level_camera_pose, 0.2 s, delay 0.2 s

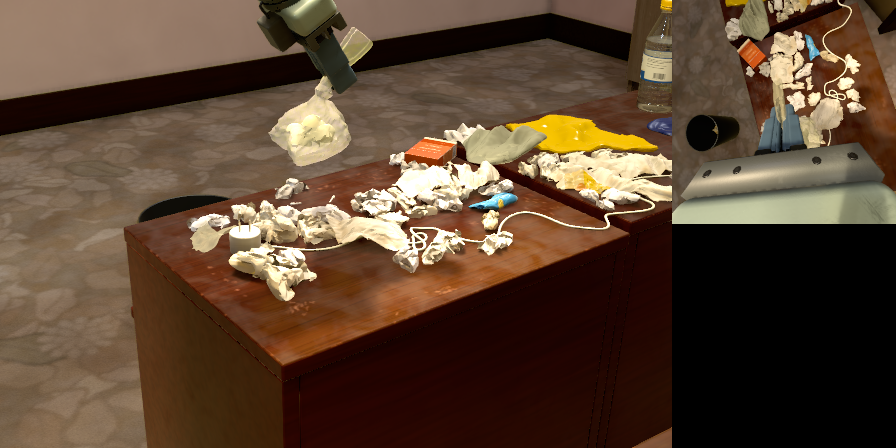R 5 303 1047, 44 85 30, 48 6 -88, 6. Camera 927, 0 43 91, 100 0 0
R501576512544585530548506412006

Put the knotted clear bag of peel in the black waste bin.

R491578536537585538556512418007
